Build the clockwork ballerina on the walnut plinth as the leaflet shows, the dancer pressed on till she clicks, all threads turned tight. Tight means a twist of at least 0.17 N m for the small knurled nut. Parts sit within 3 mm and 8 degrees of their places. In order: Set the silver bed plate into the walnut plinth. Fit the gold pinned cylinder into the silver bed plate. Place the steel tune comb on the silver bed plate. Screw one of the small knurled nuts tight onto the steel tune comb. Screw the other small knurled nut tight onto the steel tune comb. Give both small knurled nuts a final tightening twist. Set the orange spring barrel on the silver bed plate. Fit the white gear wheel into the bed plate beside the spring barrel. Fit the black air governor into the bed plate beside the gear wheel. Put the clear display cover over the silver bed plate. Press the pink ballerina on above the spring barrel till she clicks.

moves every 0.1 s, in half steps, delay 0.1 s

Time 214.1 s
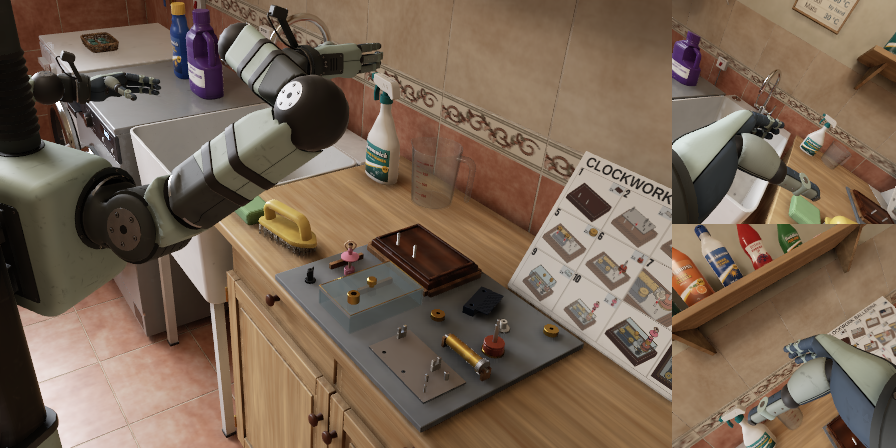C530 R509578537518514597598494482081t513490603i518589604m503590605r489590602e495570439 L398622600595516472472499404081t513510603i518411604m503411605r489410602e290601548

Ri498500500m500484499r500491501
Ri496500500m500463488r500464495
Ri496500500m501453468r502446473
Ri497500500m502464463r502456456
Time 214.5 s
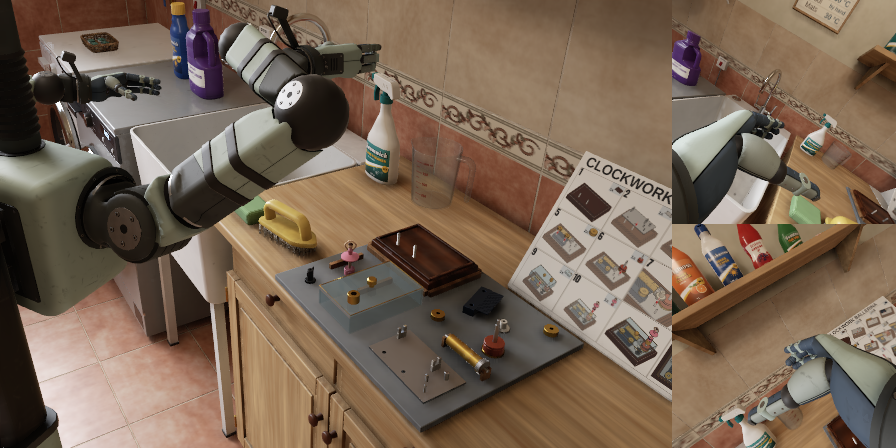C530 R509578538518514597598494482074t513490603i515589604m503563600r489567602e495570439 L398622600595516472472499404081t513510603i518411604m503411605r489410602e290601548

Rm502483472
Rr501496480
Rm500498494r501498494
Rm500500496r500500495
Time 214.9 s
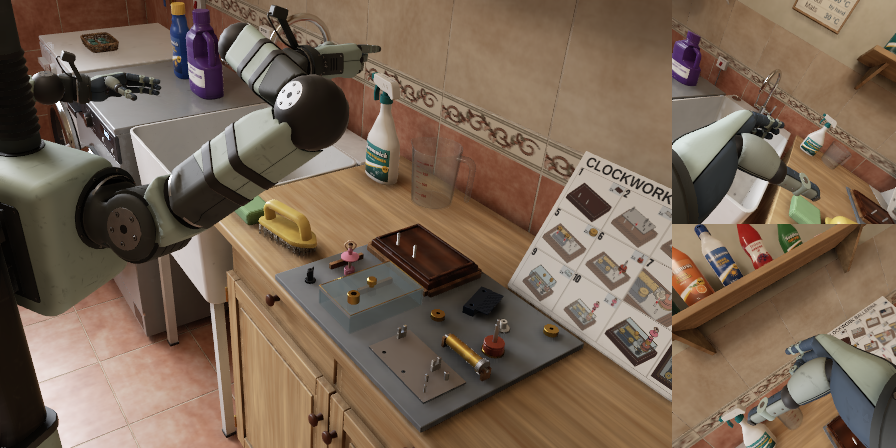C530 R509578538518514597598494482061t513489603i513589604m505537566r492533560e495570439 L398622600595515472472499404081t513510603i518411604m503411605r489410602e290601548

R503516503495500504500t500503501i500497501
R510540509486502508500t500507501i500493501
R519566514477502514500t500510501i500490501
R523584514471504518500t500511500i500490500
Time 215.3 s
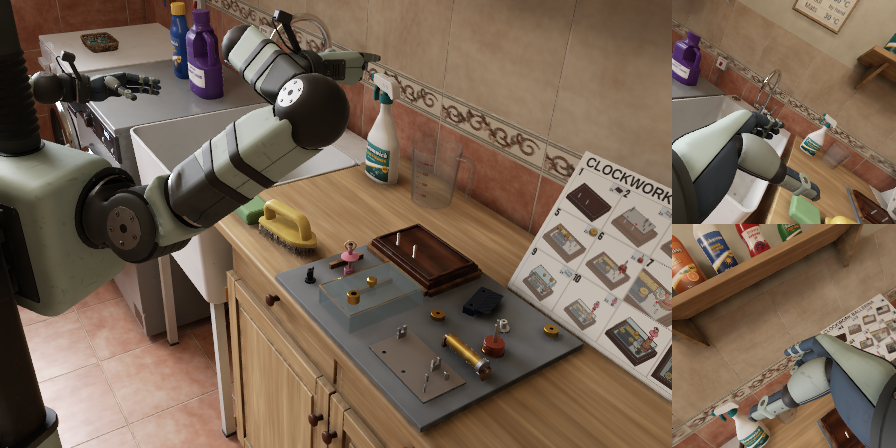C530 R510584539518521596598497482054t513494604i513584605m505537563r491534555e495570440 L398622600595516472472499404081t513510603i518411604m503411605r489410602e290601548

R527596508465506521500t500511500i500490500
R530598499463506521500t500511500i500490500
R531598485464508523500t500511500i500489500e503502518
R531596475464510523500t500512500i500489500e500498515
